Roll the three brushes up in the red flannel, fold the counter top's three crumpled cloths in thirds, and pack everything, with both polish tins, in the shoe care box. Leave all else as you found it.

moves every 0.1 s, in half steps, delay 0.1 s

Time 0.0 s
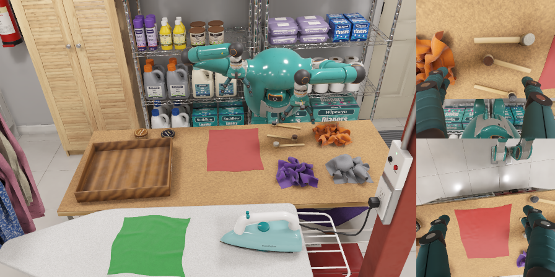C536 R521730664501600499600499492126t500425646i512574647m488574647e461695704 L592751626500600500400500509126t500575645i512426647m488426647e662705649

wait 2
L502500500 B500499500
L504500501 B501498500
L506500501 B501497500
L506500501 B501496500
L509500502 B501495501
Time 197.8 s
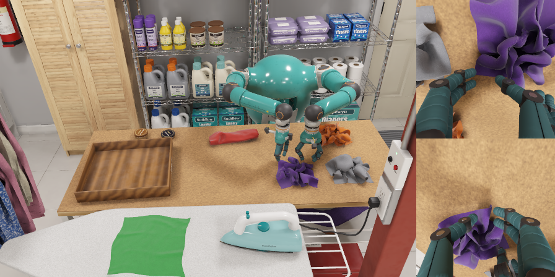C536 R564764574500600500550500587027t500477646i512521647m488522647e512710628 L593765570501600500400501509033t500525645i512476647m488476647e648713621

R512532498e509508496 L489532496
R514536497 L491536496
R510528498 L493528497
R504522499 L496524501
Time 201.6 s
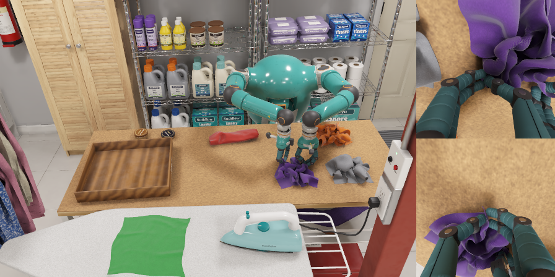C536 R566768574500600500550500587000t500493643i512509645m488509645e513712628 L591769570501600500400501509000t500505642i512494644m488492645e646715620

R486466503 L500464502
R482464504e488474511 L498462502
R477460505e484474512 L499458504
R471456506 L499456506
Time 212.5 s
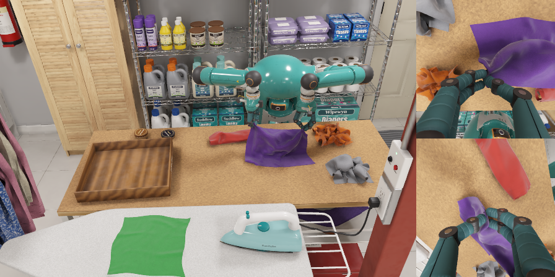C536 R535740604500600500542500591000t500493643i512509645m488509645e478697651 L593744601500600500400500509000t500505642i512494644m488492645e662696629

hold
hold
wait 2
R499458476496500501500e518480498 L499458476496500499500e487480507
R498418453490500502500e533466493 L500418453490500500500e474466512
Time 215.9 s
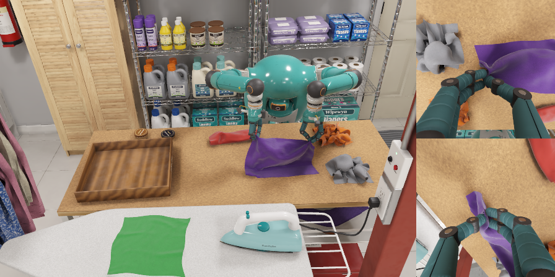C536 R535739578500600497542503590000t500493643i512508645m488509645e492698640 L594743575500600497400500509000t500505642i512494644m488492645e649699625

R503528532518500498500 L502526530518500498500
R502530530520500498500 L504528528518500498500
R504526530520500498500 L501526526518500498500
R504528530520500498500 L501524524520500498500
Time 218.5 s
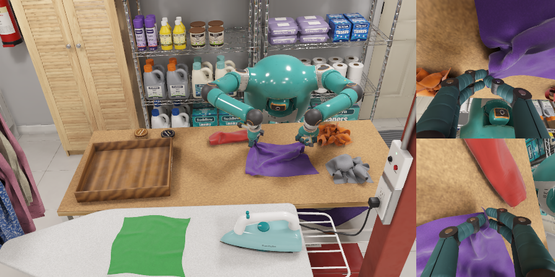C536 R537767606504589546542457580000t500493643i512508645m488509645e487714637 L596766599505589546400501509000t500505642i512494644m488492645e651715620

R500520510496500501500 L501522504
R502516508e493496506 L501520504498500500500
R501514506498500500500 L500520502498500500500
R501506504t500511495i500491496m500490496 L500512500498500500500t500491495i500508496m500509496
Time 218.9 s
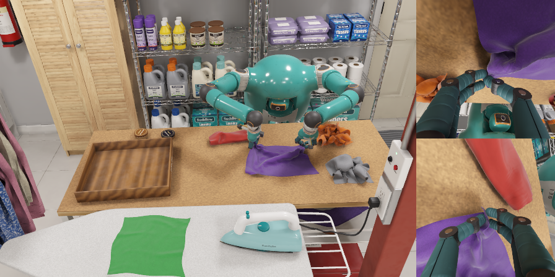C536 R538771608504590544542459581000t500493643i512508645m488509645e485714638 L597771600504590544400500509000t500505642i512494644m488492645e653717620

R501500504t500499500i500500499m500500499 Lt500502501i500498500m500500499
R500494502t500489502i500509501m500509501 Lt500513503i500489502m500491501
R501494504t500490502i500507501m500507501 L500498500t500512504i500490502m500492502
R501494504t500483503i500514502m500514502 L500498500t500518503i500485502m500486502
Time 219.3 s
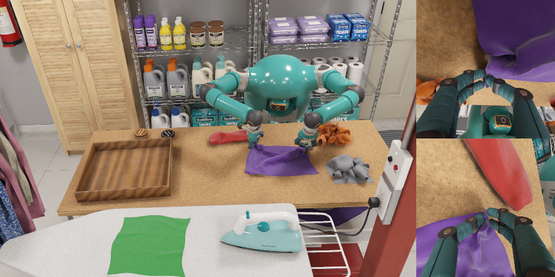C536 R538770609504590544542459581013t500485645i512514646m488515646e484713638 L597771600504590544400500509013t500516645i512485646m488486646e653717620

R498494502t500493501i500506501m500505501 Lt500506501i500494501m500494501
R498494502t500490500i500510500m500510500 Lt500510500i500490500m500490500
R501494504 L500498500
Rt500495500m500506500
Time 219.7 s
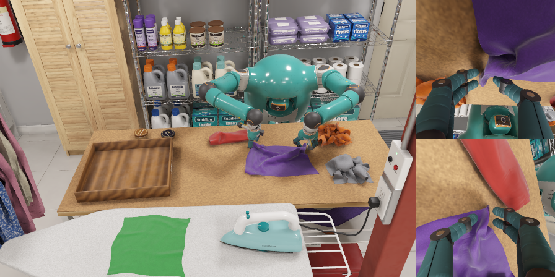C536 R538769609504590544542459581033t500474645i512524646m488524646e484713639 L596770600504590544400500509033t500526646i512476646m488476646e653717620

Ri500503500 Lt500502500
hold
hold
R498476500494498499500 L502476500494494499500
R498452502487496499500 L504450501487490497500
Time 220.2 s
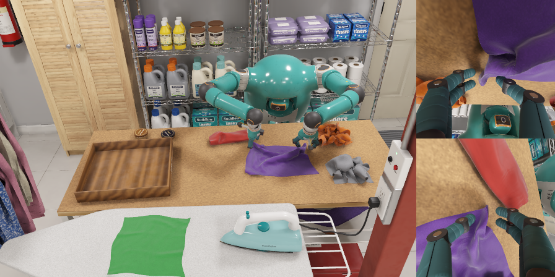C536 R538768609504590544542459581036t500473645i512526646m488526647e483712639 L597770600504590544400501509036t500527646i512474646m488474646e654715621

R498448502485496499500 L505444503485490497500e517454515
R498458502486496501500 L507456503487488497500
R496470501490494500500 L506470499491480496500
R498478498492492500500 L506478499493472495500
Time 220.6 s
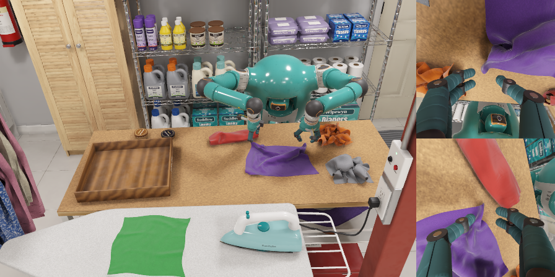C536 R537758609503594534539468587036t500473645i512526646m488526647e481707642 L598759600503594534400503499036t500527646i512474646m488474646e658707623

R495484497494492499500 L506482499495468495500
R496484499494490499500e498484509 L508482498495468495500
R495486497494490499500 L507484496493468495500
R497486496492492500500 L507484496493468495500
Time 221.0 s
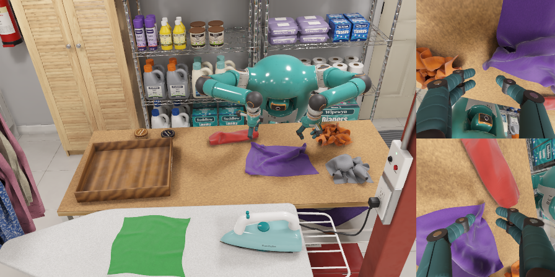C536 R536754609501596529532472591036t500473645i512526646m488526647e481705644 L599755600499595530403507475036t500527646i512474646m488474646e661704625

R495486495491492498500 L507484496495468495500
R494486493493492497500 L505486497494468493500
R494488491494492499500 L505486497494468493500
R494488491494492499500 L507486494495470495500
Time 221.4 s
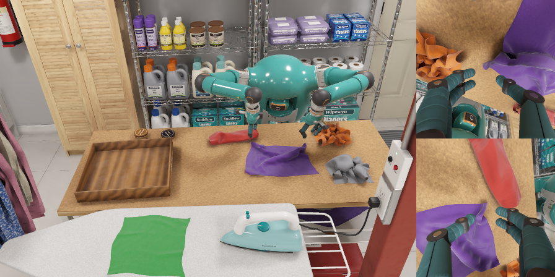C536 R535751607501597524526477594036t500473645i512526646m488526647e480703645 L600752599496597525413509452036t500527646i512474646m488474646e664701627

R492490491494490499500 L507488494493470495500
R492490491494490499500 L507490494493468495500e509478512
R492490489492492500500 L507490492495468495500e506480511
R491490488492492500500 L507490492495468495500
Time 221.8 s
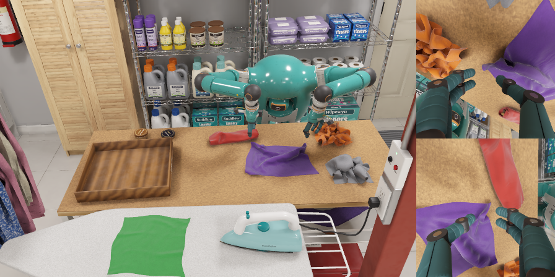C536 R533749605500598519519482596036t500473645i512526646m488526647e479703646 L602749597495598519427509432036t500527646i512474646m488474646e666697630

R493492487494492499500 L505490493493468495500
R491494486494492499500 L507492492493468495500
R491494486492490500500 L507492492495468495500
R491494486494490499500 L506492491495468495500
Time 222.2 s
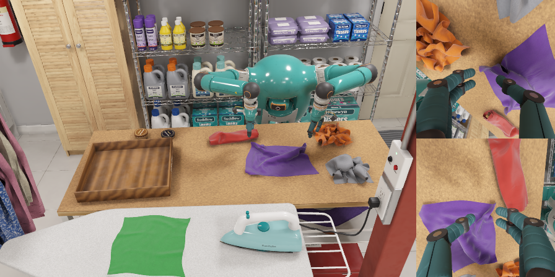C536 R531747602499599512512488599036t500473645i512526646m488526647e479702646 L603747595494599513449508415036t500527646i512474646m488474646e668695631

R490494484494492499500 L506494491494468493500
R490496482492492500500 L506496491494468493500
R488496482492492500500 L506496491493470495500
R488496482494492499500 L506496489493470495500
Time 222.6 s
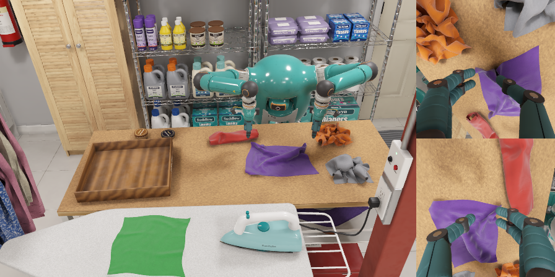C536 R529746598499600507506493600036t500473645i512526646m488526647e478703647 L605746593496600508468506405036t500527646i512474646m488474646e668693633

R490498480493492497500 L506496489493468495500
R487500478493490497500 L506496489495468495500
R485500479494490499500 L508498488495468495500
R488498480494492499500 L506500489495470495500e493488506
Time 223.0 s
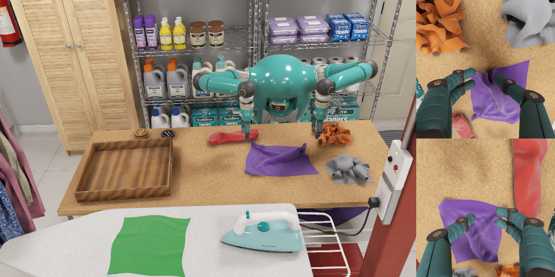C536 R526746593500600502499498600036t500473645i512526646m488526647e477703647 L606745590499600502495502400036t500527646i512474646m488474646e667691634

L503500493495482497500
R499500496 L502500498498494498500
R500500500498500500500
R500500500
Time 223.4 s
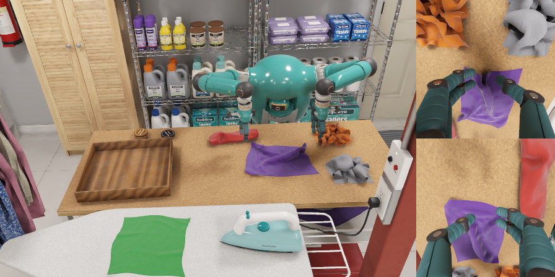C536 R525746591500600500497500600036t500473645i512526646m488526647e477704647 L607746589500600500504500400036t500527646i512474646m488474646e667690634

hold
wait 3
R502500500
hold
R502500500
